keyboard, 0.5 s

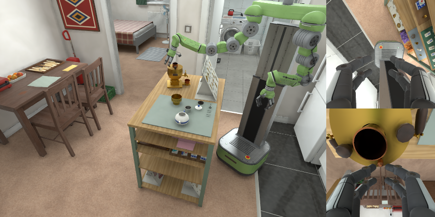R 32 704 1713, -33 94 10, -28 0 -96, 19, tips 19 -17 147, 18 18 146, -18 17 147, -18 -17 147. L 764 858 1211, 0 100 0, -63 0 77, 40, tips 18 28 146, 18 -28 146, -18 -28 146, -18 28 146. Base. Camera 1794, -1 58 81, 100 2 0

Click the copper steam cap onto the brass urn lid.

R> r5 s1 x19 thumb 0 6 0 index 0 -7 1 middle 0 -6 0 ring 0 5 0 L> x1
